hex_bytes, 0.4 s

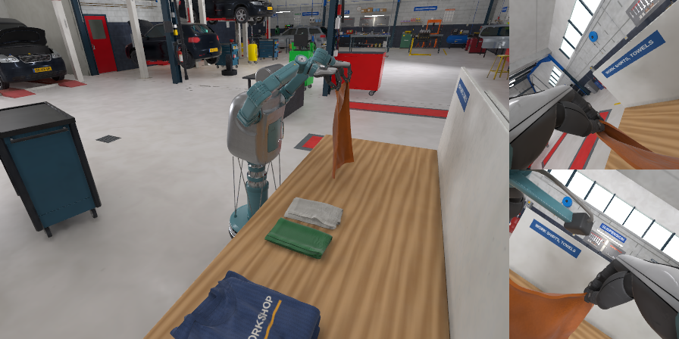R 409 290 1464, 53 85 -5, 76 -50 -41, 0, tips 14 40 124, 21 48 125, 3 47 125. L 517 290 1662, 40 91 12, -87 42 -27, 0, tips 16 -42 125, 22 -50 125, 8 -50 125. Base. Camera 1623, -1 45 89, 100 3 0

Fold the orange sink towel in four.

800800800800800800FFF800800800800800800800800800800800800800800800FFF8008008008008008008008008006733C47FA
